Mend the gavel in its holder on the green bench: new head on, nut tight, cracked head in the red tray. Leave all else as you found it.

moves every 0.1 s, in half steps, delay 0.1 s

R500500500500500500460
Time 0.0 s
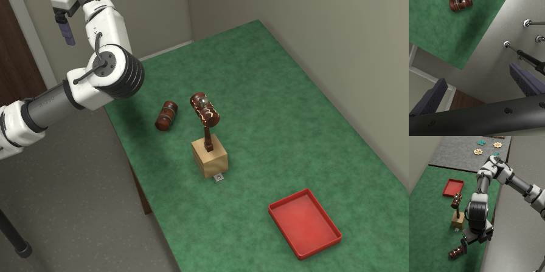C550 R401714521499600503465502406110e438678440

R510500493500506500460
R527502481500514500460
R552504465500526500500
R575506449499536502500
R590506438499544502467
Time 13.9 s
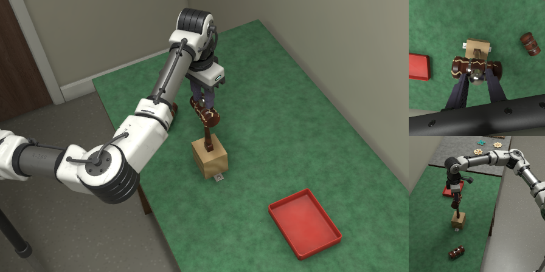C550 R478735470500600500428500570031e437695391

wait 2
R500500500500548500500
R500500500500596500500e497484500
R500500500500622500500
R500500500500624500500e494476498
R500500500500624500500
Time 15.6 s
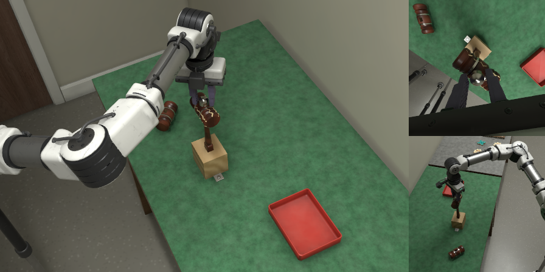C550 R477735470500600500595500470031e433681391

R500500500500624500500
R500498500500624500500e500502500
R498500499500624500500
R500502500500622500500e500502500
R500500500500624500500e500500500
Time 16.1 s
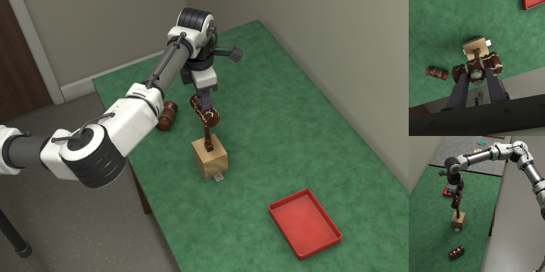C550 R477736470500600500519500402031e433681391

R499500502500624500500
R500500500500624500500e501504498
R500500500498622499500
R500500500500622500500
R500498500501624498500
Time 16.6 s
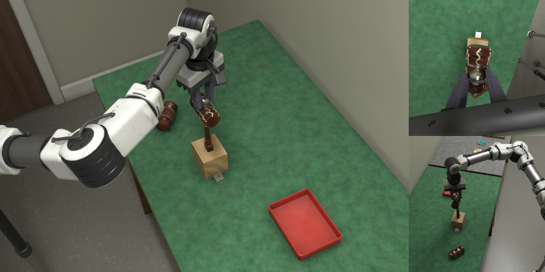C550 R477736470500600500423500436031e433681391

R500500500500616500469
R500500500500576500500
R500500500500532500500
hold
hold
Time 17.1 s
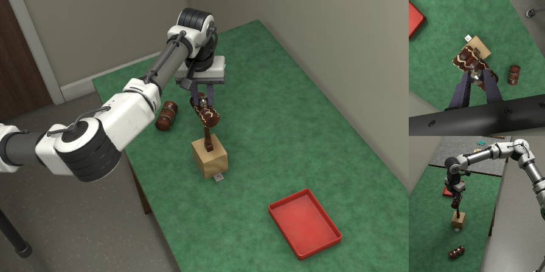C550 R477735470500600500400500508023e431677392

hold
R500500500498452499500e503506500
R500500500498404499500
R500500500500378500500e510528497
R500500500500376500500
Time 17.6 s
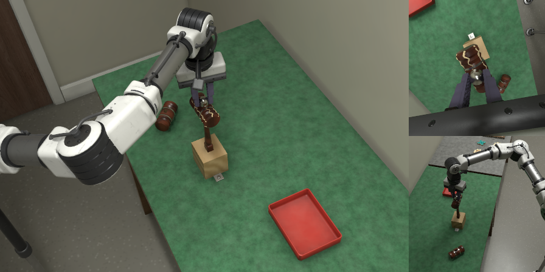C550 R477735470500600500406500467023e432679391

R500500500500376500500e510528497
R500500500500376500500
R500500500500376500500e508524499
R500500500502376501500
R500500500502378501500e508520503
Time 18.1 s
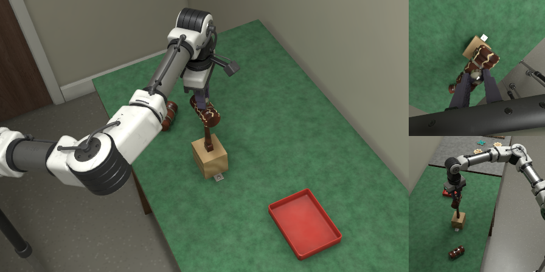C550 R477735470501600500485500401023e434687391

R502500501499378502500
R500500500500376500500e506518502
R500500500500376500500
R500500500500376500500e504518501
R500500500500376500500e503508502
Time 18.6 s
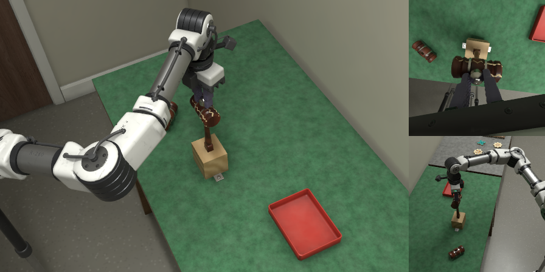C550 R477735470501600500579500439023e436692391

R500500500499376502500e497488500
R500500500500376500500e499490502
R500500500500376500500
R500500500500376500500e503514500
R500500500499378502500e497490500
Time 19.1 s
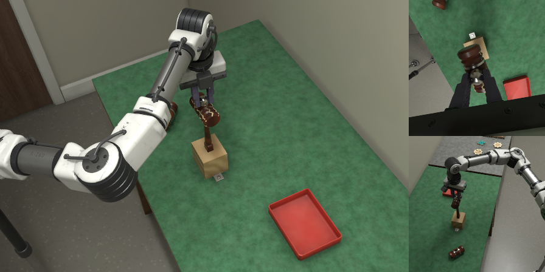C550 R477735470501600500591499541023e436693391

R500500500499378502500e497486500
R500500500499376502500e500500500
R500500500499376502500
R498500499500376500500e498496499
R498500499500376500500e497486500
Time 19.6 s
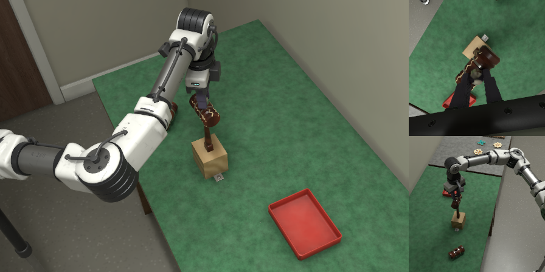C550 R478735471500600500508500600023e436694391

R498500499500376500500e498494499
R500500500499384502510
R500500500499424502507
hold
hold
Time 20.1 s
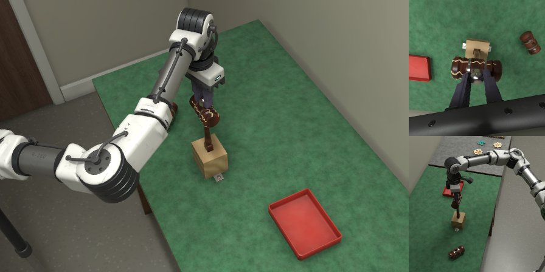C550 R478735470500600500429500570024e437694391

R500500500500500500500
hold
hold
hold
R500500500500548500500e497486500
R500500500500596500500
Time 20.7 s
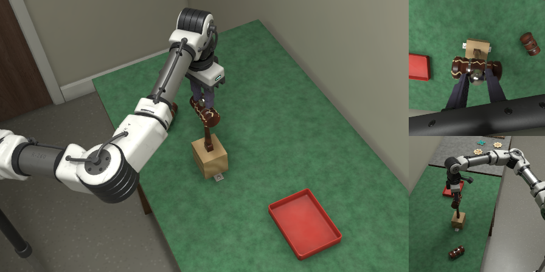C550 R477735470500600500430500571030e437695391

R500500500500622500500e492476497
R500500500500622500500
R500500500500624500500e493474500
R500500500500624500500
R500500500500624500500e493472502
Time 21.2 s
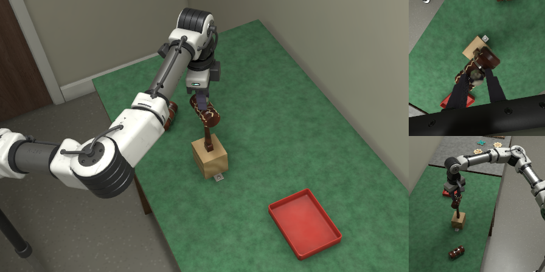C550 R477735470500600500526500597030e435690391

R500500500500624500500
R500498500498624499500e492470504
R498500499500622500500
R500500500500622500500e491468505
R500500500500624500500e496486502
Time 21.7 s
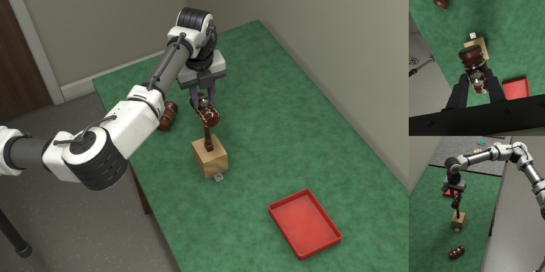C550 R477735470500600500597500524030e433683391

R502498501500624500500
R499500502500624500500
R500500500500624500500e501508498
R498500499500622500500
R500502500500622500500
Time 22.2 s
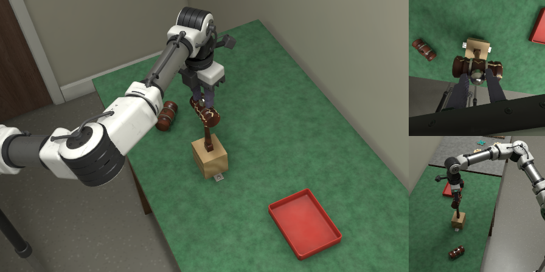C550 R477735470500600500567500425030e433680392

R500500500500624500500e500498500
R500500500500624500500
R501500498500624500500e502508497
R500500500500624500500e503506500
R499500502500622500500
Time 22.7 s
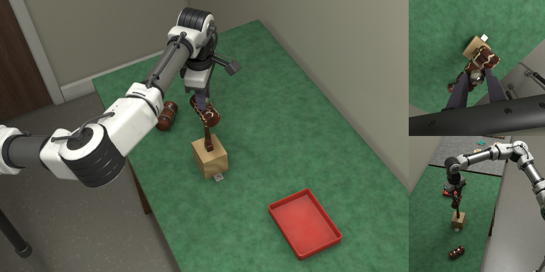C550 R477735470500600500466500406030e433681391

R500500500498622499500e500500500
R500498500498624499500
R500500500500624500500
R502500501501616498470
R500500500501576498500
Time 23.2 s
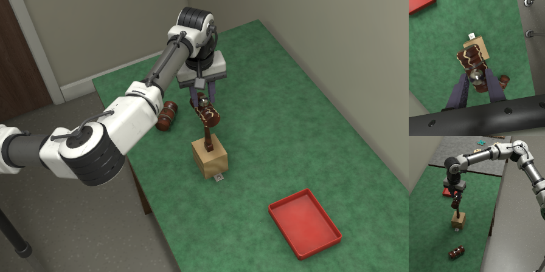C550 R477735470500600500401500484030e433680392

R500500500500532500500
hold
hold
hold
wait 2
R500500500500452500500
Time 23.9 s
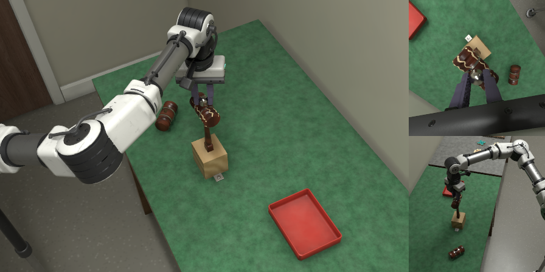C550 R477735470500600500400500508023e432679392

R500500500500404500500e507522498
R500500500500378500500
R500500500500378500500e508526496
R500500500500376500500
R500500500500376500500e508526499
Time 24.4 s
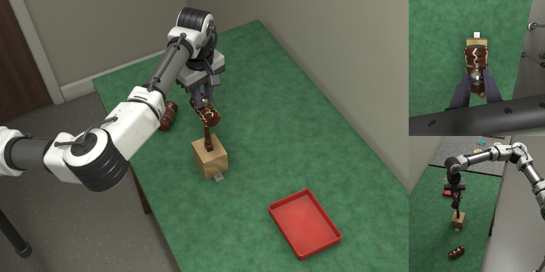C550 R477735470500600500428500431023e434684391

R500500500500376500500e507524500
R500500500500376500500
R500500500500376500500e506522499
R500500500500378500500
R500500500500378500500e506518502
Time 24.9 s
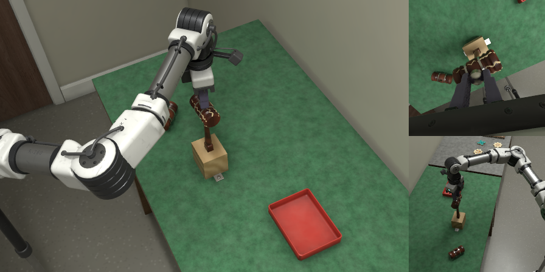C550 R477735470501600500527500404023e435690391

R500500500500376500500
R500500500500376500500e502502501
R500500500500376500500e497486500
R500500500499376502500e497490500
R500500500500376500500
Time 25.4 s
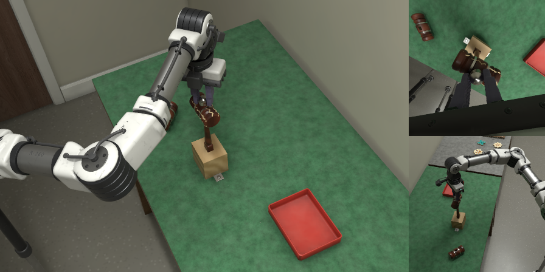C550 R477735470501600500597500478023e436692391

R500500500500376500500e503510502
R500500500500376500500e497486500
R500500500500376500500e497486500
R500500500500378500500
R500500500499378502500e505514504
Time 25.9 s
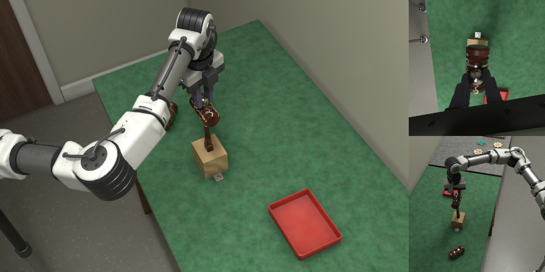C550 R477735470501600500566499575023e436692391

R500500500499376502500e499492502
R500500500500376500500e497486500
R498500499500376500500e500500500
R500500500500376500500e503514500
R500500500500384500510
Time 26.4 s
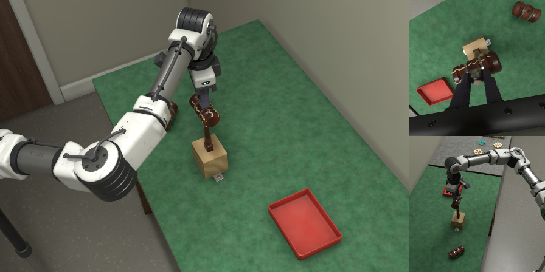C550 R477735470500600500466500594023e436693391

R500500500500424500507
hold
hold
R500500500500500500500
hold
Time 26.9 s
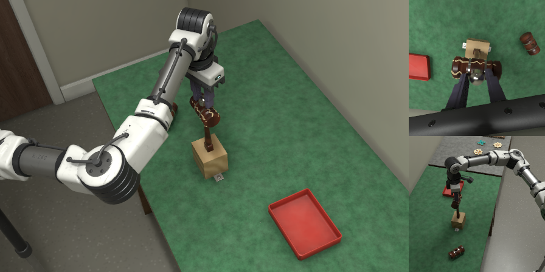C550 R477735470500600500428500570030e437696391

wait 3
R500500500500548500500e497486500
R500500500500596500500
R500500500500622500500e494476498
R500500500500622500500
R500500500500624500500e494474501
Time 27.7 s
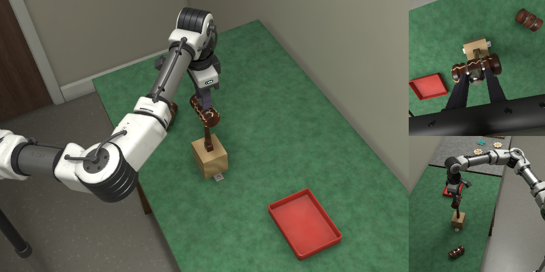C550 R477735471500600500473500596030e436693391

R500500500500624500500
R500500500500624500500e493474500
R500500500500622500500
R500500500500624500500e492472501
R500500500500624500500
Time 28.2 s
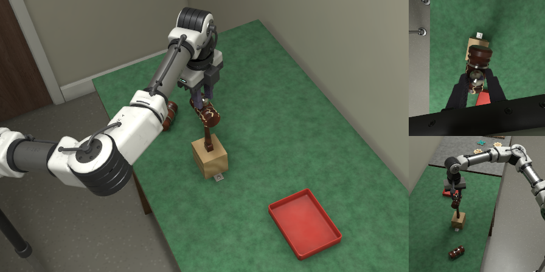C550 R477735471500600500572500570030e435687391

R500500500500624500500e490470503
R500500500500622500500
R500498500500622500500
R500500500500624500500e500498500
R500500500500624500500
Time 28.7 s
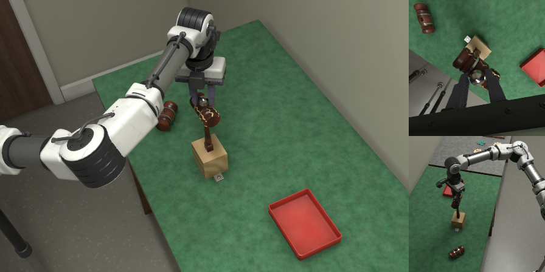C550 R477735470500600500596500471030e433681391

R500502500500624500500e503508500
R500500500500624500500
R499500502500624500500
R500498500500622500500e502502501
R500500500500622500500
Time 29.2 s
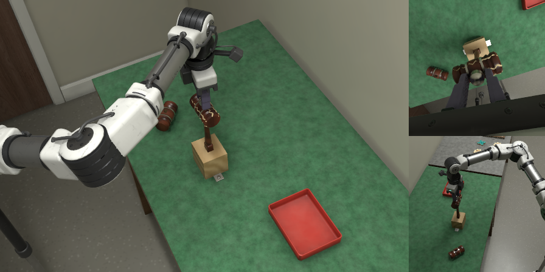C550 R477735470500600500519500402030e432680391

R500502500500624500500
R500500500498624499500e500502500
R500500500500624500500
R500500500501622498500
R501498498501624498500e500498497
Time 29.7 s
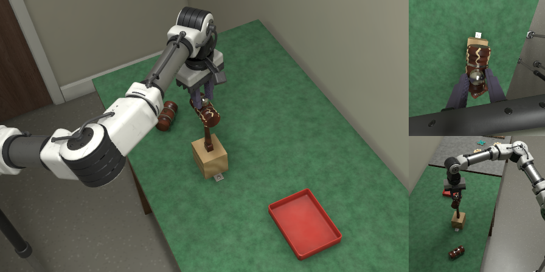C550 R477735471500600500423500436030e433681392

R498498499500616500470
R500500500500576500500
hold
hold
R500500500500500500500
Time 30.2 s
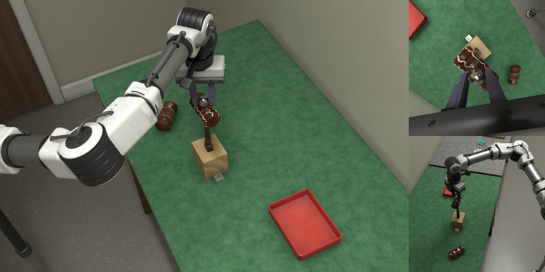C550 R477735470500600500400500507030e432680391

hold
hold
hold
R500500500500452500500
R500500500500404500500e508524499
R500500500500378500500
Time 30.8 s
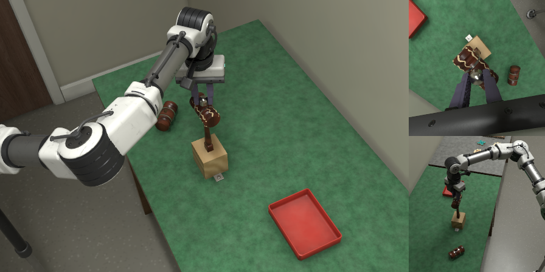C550 R477735470501600500400501497023e433681391

R500500500500378500500e508526499
R500500500500378500500
R500500500499376502500e507522500
R500500500500376500500
R500500500500376500500e506520502
